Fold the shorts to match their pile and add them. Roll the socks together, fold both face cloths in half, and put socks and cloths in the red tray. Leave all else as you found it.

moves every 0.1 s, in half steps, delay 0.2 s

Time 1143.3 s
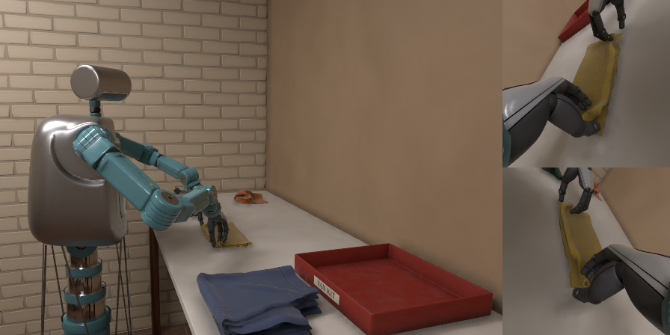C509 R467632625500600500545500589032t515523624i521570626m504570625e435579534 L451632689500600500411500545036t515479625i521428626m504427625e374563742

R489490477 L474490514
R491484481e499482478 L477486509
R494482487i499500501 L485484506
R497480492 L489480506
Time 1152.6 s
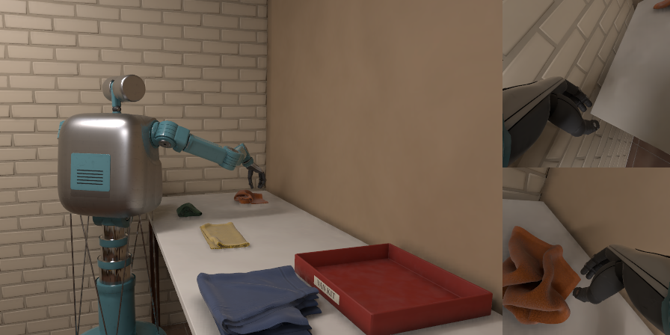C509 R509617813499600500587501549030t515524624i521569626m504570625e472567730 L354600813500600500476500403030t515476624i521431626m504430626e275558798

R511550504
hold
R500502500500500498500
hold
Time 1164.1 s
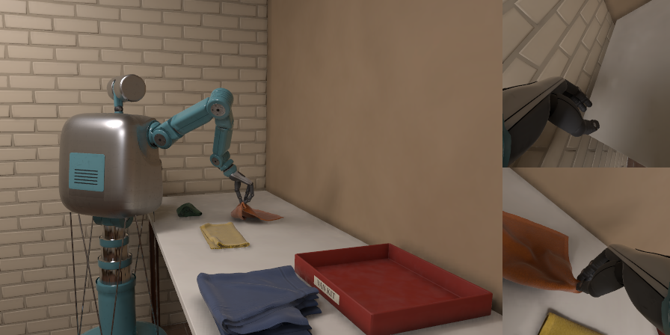C509 R491610703499600500599500511001t514536625i521551626m505553625e469505654 L372600811500600500462500408030t515476624i521431626m504430626e291558807

R497500537500492500500e514518512 B500500482
R498500539500492500500 B500499481
R498500539500492500500 B500499481
R498500539500492500500 B500500480
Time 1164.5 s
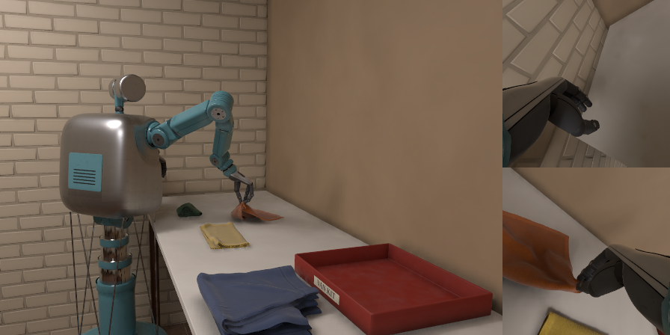C509 R491610703500600500599500511001t514536625i521551626m505553625e470509650 L378600809500600500456500410030t515476624i521431626m504430626e298558810

R496500541500492500500 B500500480
R496500543502492500500 B501500480
R498500543502492500500 B501499479
R499500545500490500500 B500499478
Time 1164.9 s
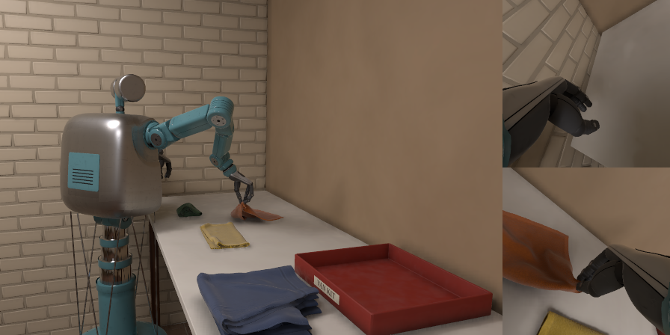C509 R491610702500600500599500511001t514536625i521551626m505553625e470514644 L385600807500600500451500413030t515476624i521431626m504430626e305558813

R497500545500490500500 B500500478
R495500545500492500500 B500500478
R495500547500490498500 B500499477
R499500547500490500500 B500499477
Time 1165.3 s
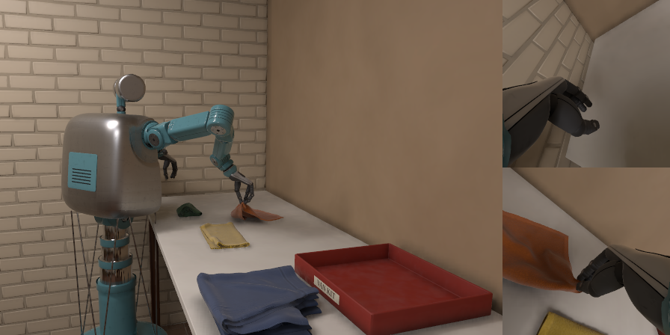C509 R491610702500600500599500510001t514536625i521551626m505553625e470523637 L393600804500600500445500416030t515476624i521431626m504430626e313558816

R499500547500490500500 B500500477
R495500549500490500500 B500500477
R495500549502490500500 B500500476
R497500549502492500500 B500499476
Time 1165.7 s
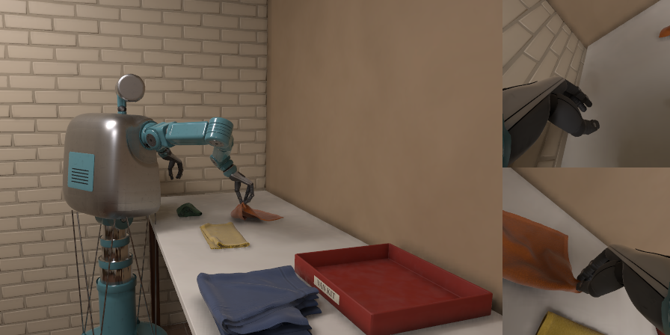C509 R491610702500600500599500511001t514536625i521551626m505553625e469534631 L401600801500600500439500421030t515476624i521431626m504430626e322558818

R497500549500490500500 B500499476
R497500549500490500500 B500500476
R497500549500490500500 B500500476
R495500549500490498500e505566532 B500499475
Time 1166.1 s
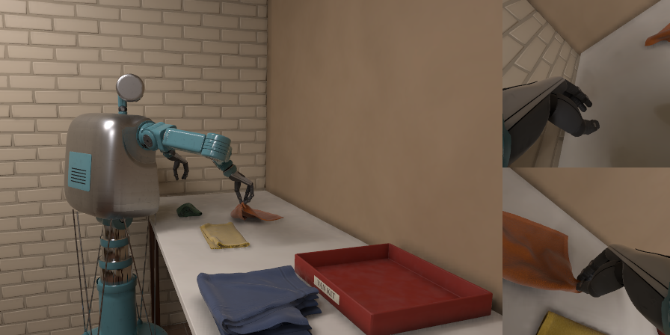C509 R491610702499600500599501510001t514536625i521551626m505553625e466547626 L409600796500600500433500426030t515476624i521431626m504430626e331558820

R497500549500490498500 B500499475
R497502549500490500500 B500500476
R496500551500490500500 B500500476
R496500551500490500500 B501500475
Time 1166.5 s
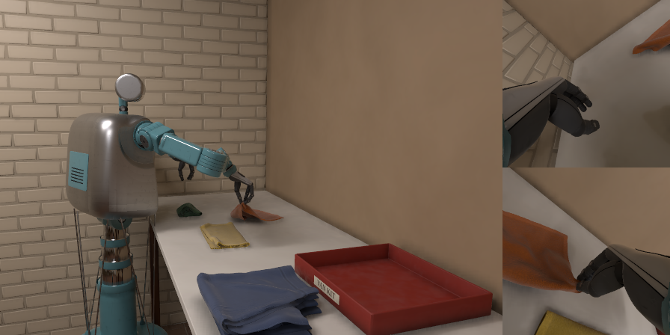C509 R491610701500600500599500510001t514536625i521551626m505553625e462560625 L416600791500600500428500431030t515476624i521431626m504430626e341558820

R497500549500490500500 B501499475
R497500549500490500500 B500499476
R497500549500490500500 B500499476
R495500549502490500500 B500500476
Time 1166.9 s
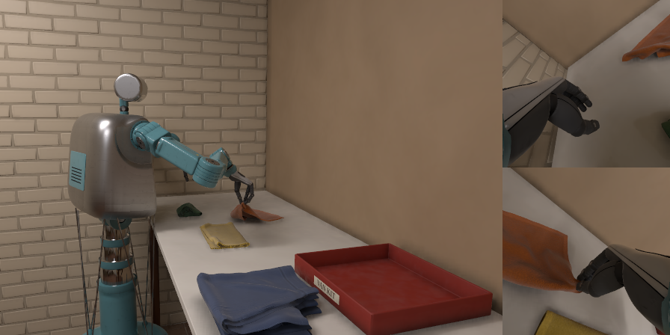C509 R491610701500600500600500510001t514536625i521551626m505553625e459568625 L424600786500600500423500437030t515476624i521431626m504430626e351558821

R497500549502490500500 B500500476
R497500549500490500500 B500500476
R497500547500490500500 B500499477
R497500547500490500500 B500499477
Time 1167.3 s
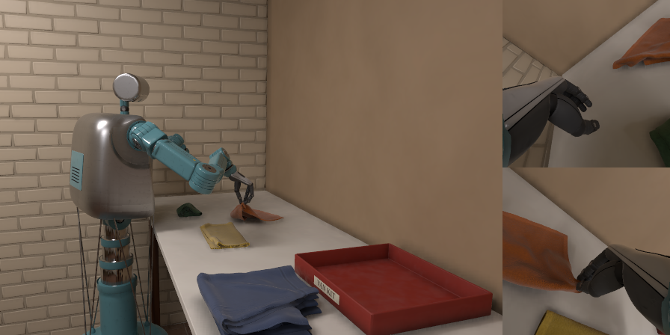C509 R491610701500600500600500510001t514536625i521551626m505553625e456573626 L430600780500600500418500443030t515476624i521431626m504430626e360558820

R497498547500492500500 B500500477
R497500547500492500500 B500500478
R497500547500490500500 B500499478
R497500545500490500500 B500499478
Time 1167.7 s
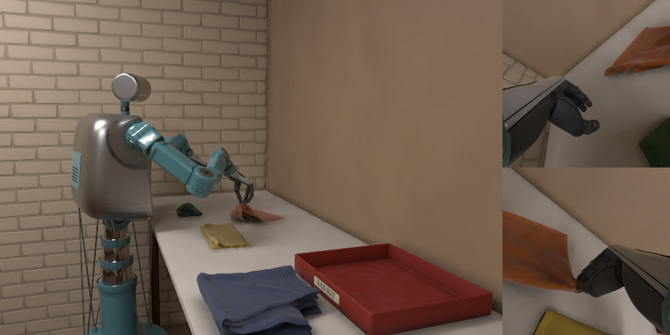C509 R491610701500600500600500509001t514536625i521551626m505553625e453577627 L437600773500600500414500449030t515476624i521431626m504430626e369558819

R498500543502492500500 B500500478
R498500543502492500500 B500500479
R498500543500492500500 B500500480
R498500539500492500500 B500500480
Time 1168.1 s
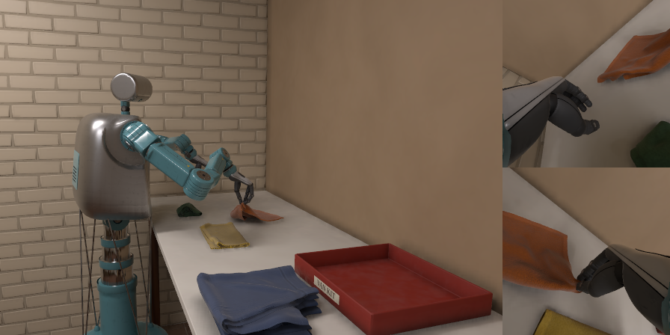C509 R491610700500600501600500509001t514536625i521551626m505553625e450579628 L442600767500600500411500455030t515476624i521431626m504430626e378558817

R498500539500492500500 B500499481
R496500539500492500500 B500499481
R497500537500492500500 B500500482
R499498536500492500500 B501500482
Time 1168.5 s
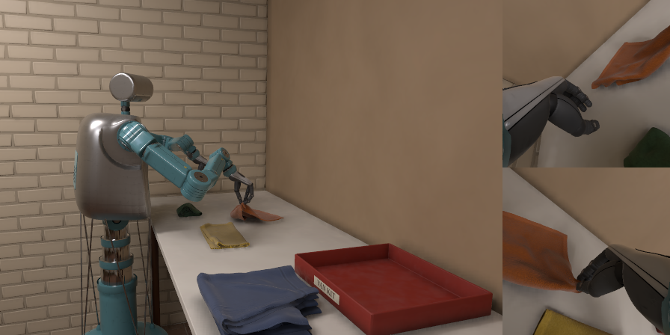C509 R491610700499600500600501509001t514536625i521551626m505553625e448580629 L446600761500600500408500461030t515476624i521431626m504430626e385558815

R499500536500492500500 B501500483
R499502535500494500500 B500500483
R497500533500494500500 B500499484
R497498531502494498500 B500499485
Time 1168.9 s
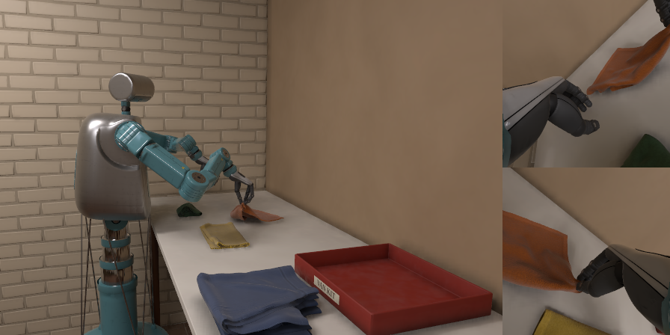C509 R491610700499600500600501509001t514536625i521551626m505553625e446580630 L449600757500600500406500465030t515476624i521431626m504430626e391558813

R498500529502494500500 B500500486
R500500528500494500500e509494519 B500500486
R498500529500494500500 B500500486
R500500524500494500500 B500500487
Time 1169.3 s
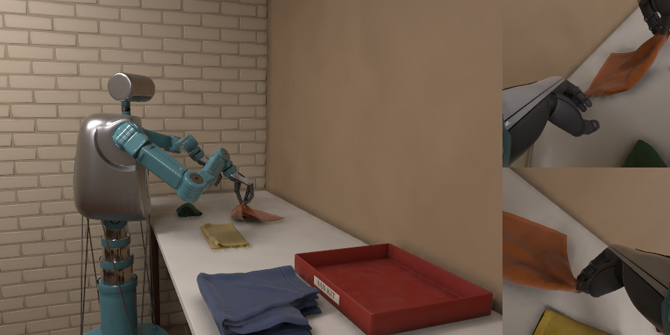C509 R491610700500600500600500509001t514536625i521551626m505553625e444580630 L452600752500600500405500470030t515476624i521431626m504430626e397558811

R499500522 B500500489
R499498522500496500500 B500499490
R499500520500496500500 B500499490
R499500518500496500500 B500500490
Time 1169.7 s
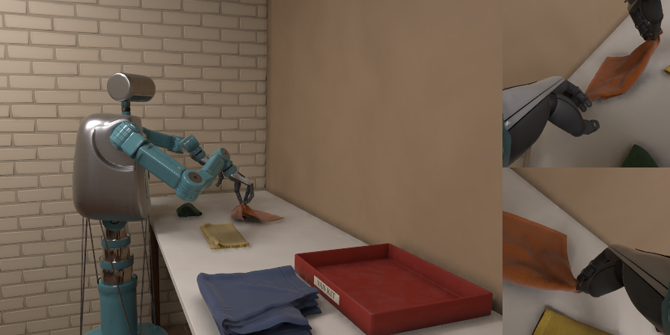C509 R491610700500600500600500508001t514536625i521551626m505553625e443580630 L454600748500600500404500473030t515476624i521431626m504430626e401558809

R499500518500496500500 B500500491
R498500516 B500500492
R500500514500498500500 B500500493
R500500512500498500500 B500500494
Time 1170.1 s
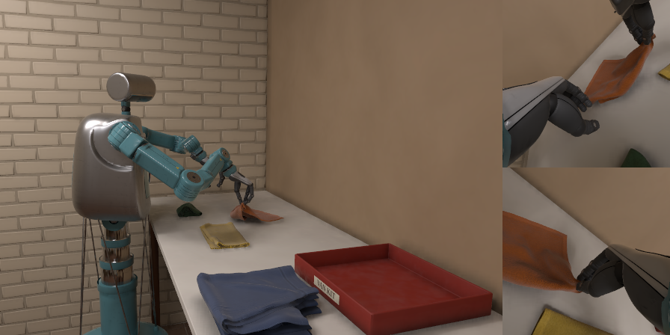C509 R491610699500600500600500508001t514536625i521551626m505553625e441580630 L455600745500600500403500476030t515476624i521431626m504430626e404558807

R499500510500496500500 B500500495
R499500508 B500500496
R499500508 B500500497
B500500497
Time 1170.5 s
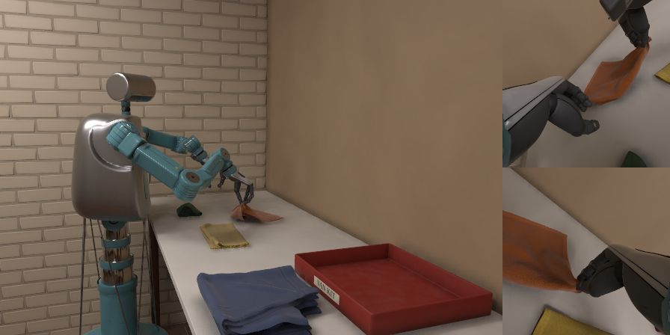C509 R491610699500600500600500509001t514536625i521551626m505553625e441580631 L456600743500600500403500478030t515476624i521431626m504430626e406558806

R501500504
hold
hold
hold
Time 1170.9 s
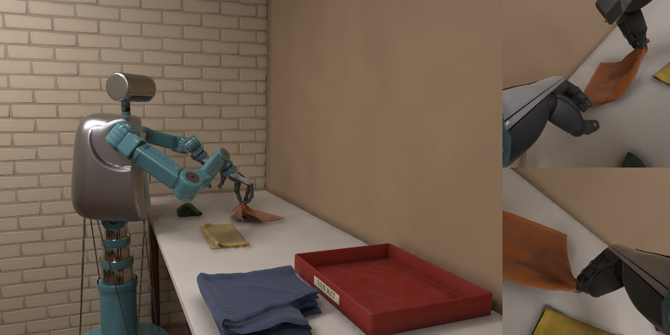C509 R491610700500600500600500508001t514536625i521551626m505553625e440580631 L456600743500600500402500478030t515476624i521431626m504430626e407558806

hold
R500500500 L509502535500506500500
L519504570500510500500
L521504588500512500500
L521504588500514500500
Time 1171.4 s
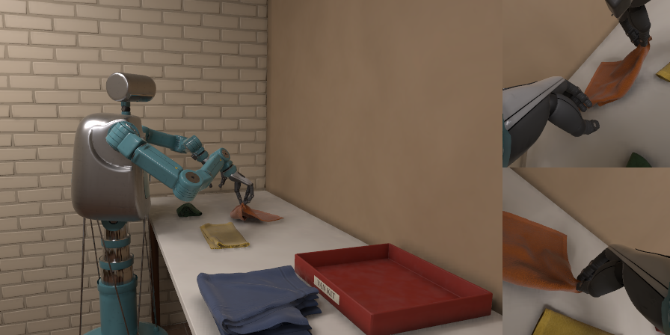C509 R491610700500600500600500508001t514536625i521551626m505553625e440580631 L458600750500600500402500482030t515476624i521431626m504430626e402557812

L523502586500514500500
L523504586500512500500
L523504586500512500500e452480533
L523504586500512500500e458478529
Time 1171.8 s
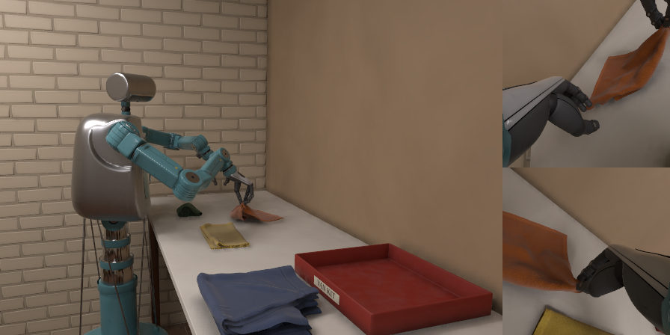C509 R491610700500600500600500508001t514536625i521551626m505553625e440580631 L463601770500600500400500493030t515476624i521431626m504430626e390554822

L523502586500512498500
L521504584500512500500
L523504584500512500500
L522504580500512500500
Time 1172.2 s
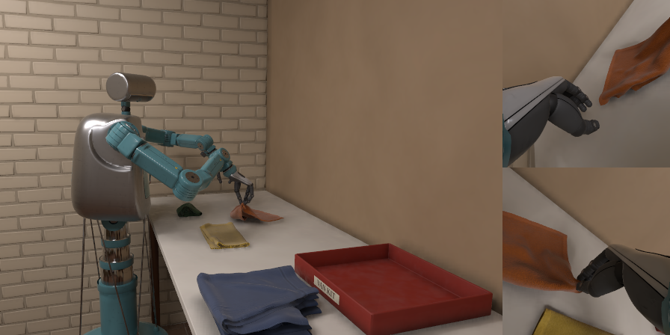C509 R491610700500600500600500508001t514536625i521551626m505553625e440580631 L468602786500600500400500501030t515476624i521431626m504430626e382550827

L514502551
hold
L500500500
hold
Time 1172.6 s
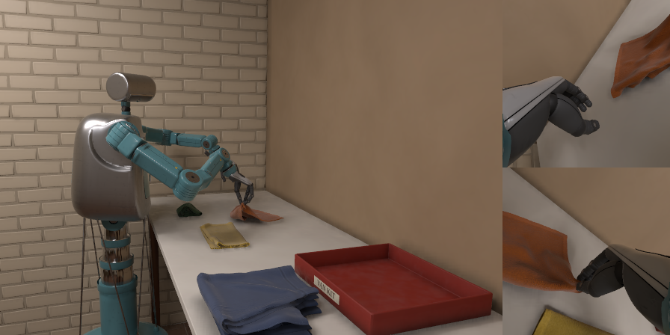C509 R491610700500600500600500508001t514536625i521551626m505553625e440580631 L471602797500600500400500506030t515476624i521431626m504430626e380550828

hold
hold
L500500500500502500500
L500502498
hold
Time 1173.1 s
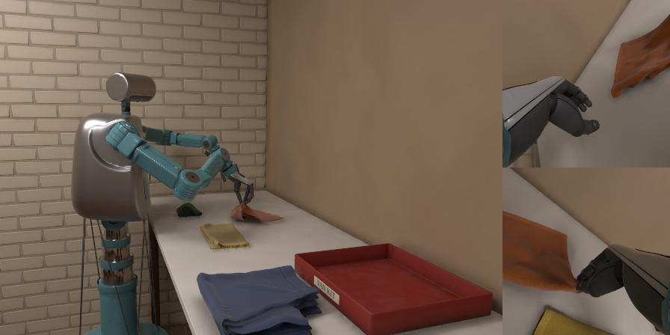C509 R491610700500600500600500508001t514536625i521551626m505553625e440580631 L471602797500600500400500506030t515476624i521431626m504430626e380550828

hold
L500500500
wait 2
R500500502
R499500506500498500500 B500499497
R498500514 B501499494
R497500521500496500500 B501498492
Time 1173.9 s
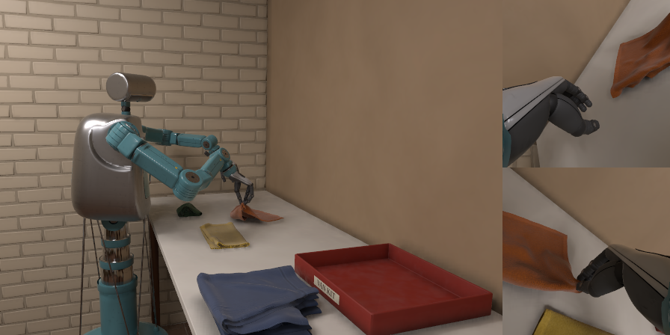C509 R491610700500600500600500508001t514536625i521551626m505553625e440580631 L471603796500600500400500507030t515476624i521431626m504430626e380550827

R496500529500496500500 B501497489
R495500533500494500500 B501497487
R493500537500494500500 B501497485
R492500544500492500500 B502496483
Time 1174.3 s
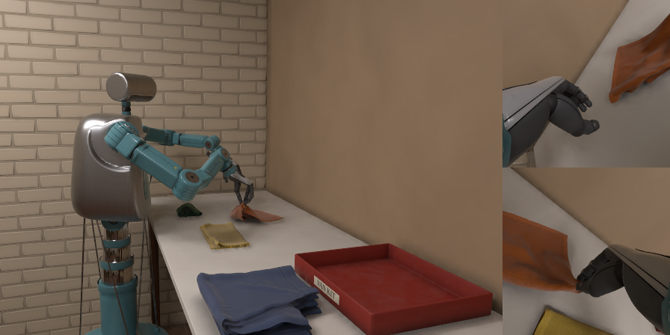C509 R491610700500600500600500508001t514536625i521551626m505553625e439580632 L475603792500600500401500510030t515476624i521431626m504430626e385550825

R493500548500492500500 B502495481
R493500550502492500500 B502495479
R490500552502490500500 B502495478
R490498556500490500500 B502495478
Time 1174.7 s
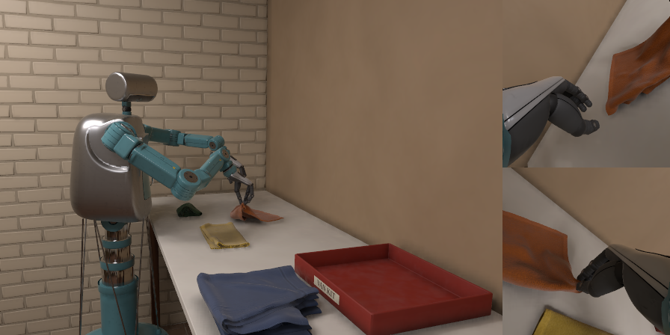C509 R491610700500600500600500508001t514536625i521551626m505553625e438580632 L482603781500600500401500517030t515476624i521431626m504430626e394550821

R490500556500490500500 B502495478
R490500556500490500500 B502495478
R492500554500492500500e506490538 B502495479
R492498552500492500500e505488536 B502495479
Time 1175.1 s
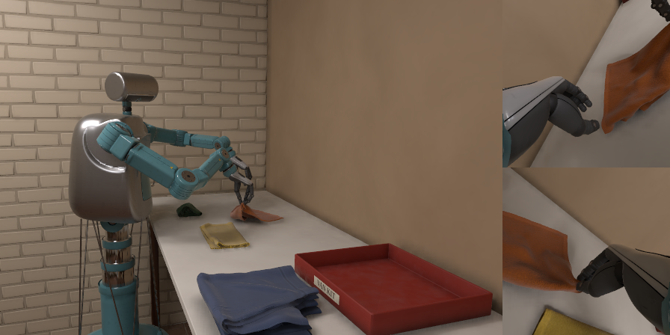C509 R491610700499600500600501509001t514536625i521551626m505553625e436579633 L489603770500600500403500524030t515476624i521431626m504430626e404550816

R491500550500492500500e503492534 B502495480
R493500546502492500500 B502496482
R494500541502492500500 B502496484
R493500537500494500500 B501497485
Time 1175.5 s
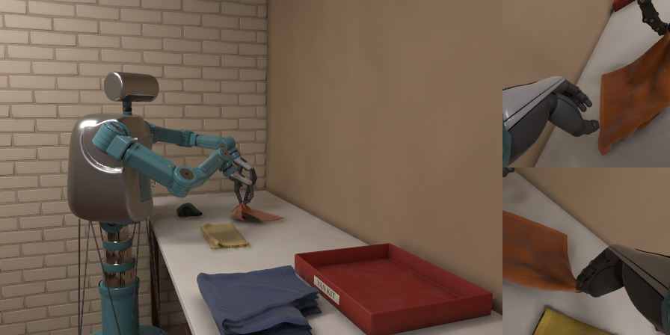C509 R491610700499600500600501508001t514536625i521551626m505553625e434577633 L494603760500600500404500529030t515476624i521431626m504430626e412550811

R494500529500494500500 B501497487
R496498525 B501498490
R498500516500498500500 B501498493
R500500512 B500499496
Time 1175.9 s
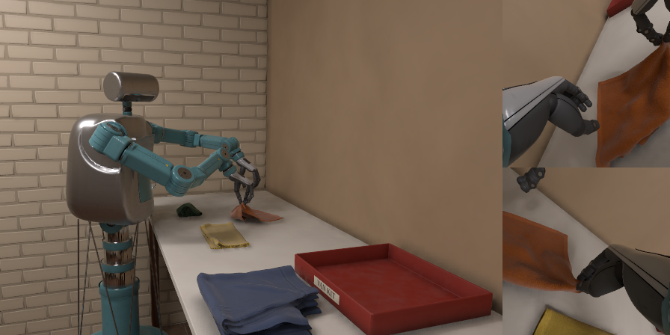C509 R491610700499600500600501509001t514536625i521551626m505553625e432576634 L497603753500600500406500533030t515476624i521431626m504430626e418550807

hold
hold
hold
L500500500
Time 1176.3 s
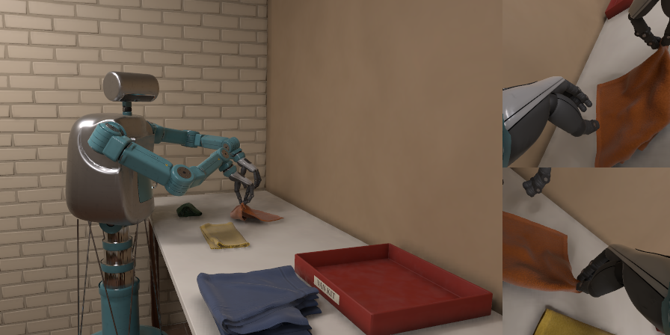C509 R491610700499600500600501508001t514536625i521551626m505553625e432576634 L498603752500600500406500533030t515476624i521431626m504430626e419550806

hold
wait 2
L526510482500502500500
L551522464500506500500
L560530455500506500500
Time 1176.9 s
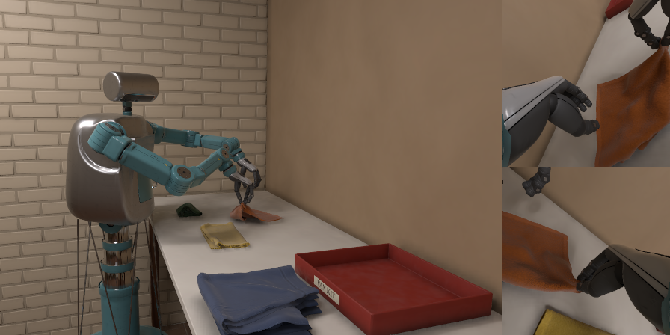C509 R491610700499600500600501508001t514536625i521551626m505553625e432576634 L500603751500600500406500534030t515476624i521431626m504431626e420550805

L559534459500506500500
L555536463500506498500
L554540466500506498500
L552542466500506498500
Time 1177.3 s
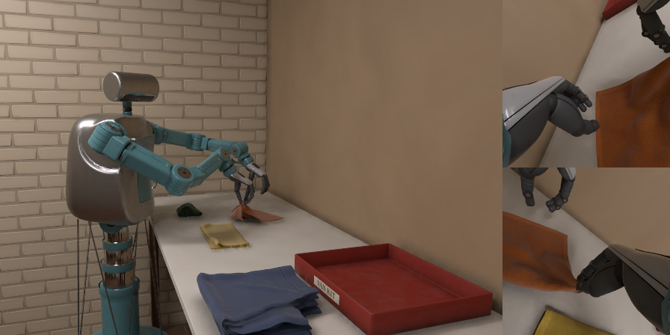C509 R491610700499600500600501508001t514536625i521551626m505553625e432576634 L512610742500600500408500538030t515476624i521431626m504431626e431555793

L550544468500506500500
L548550471500506500500
L547556473500506498500
L534564481502504498500
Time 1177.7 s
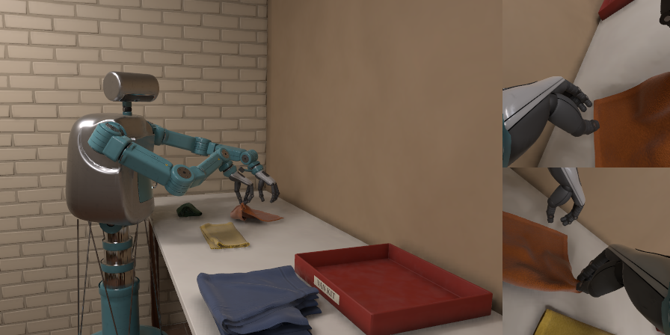C509 R491610700499600500600501508001t514536625i521551626m505553625e432576634 L522619736499600499409499542030t515476624i521431626m504431626e438560778

L519562489
L506542497
hold
L500502502
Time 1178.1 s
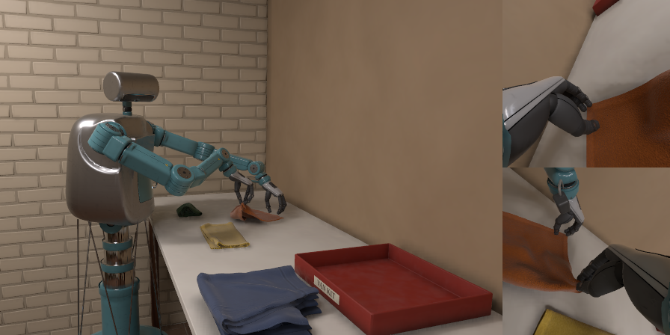C509 R491610700499600500600501508001t514536625i521551626m505553625e432576634 L528631732500600500410500545030t515476624i521431626m504431626e441565766

hold
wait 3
L502498500
hold
hold
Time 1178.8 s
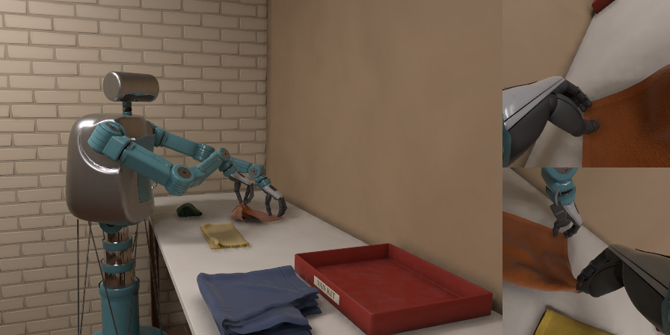C509 R491610700499600500600501508001t514536625i521551626m505553625e432576634 L528632733500600500410500544030t515476624i521431626m504431626e441565766

hold
hold
L500504500500502500500
L500506500
L500508500
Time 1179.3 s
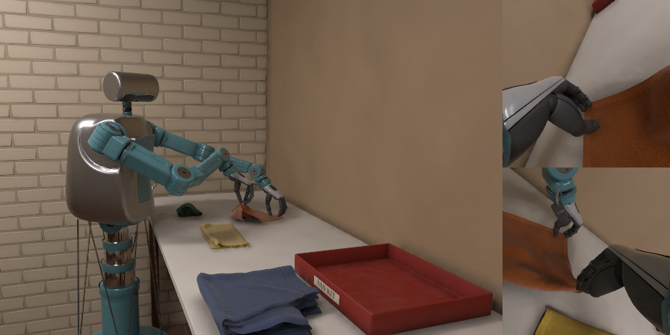C509 R491610700499600500600501508001t514536625i521551626m505553625e432576634 L528632732500600500411500545030t515476624i521431626m504431626e441565765

L500508500
L500508500
L500506502
L500506502
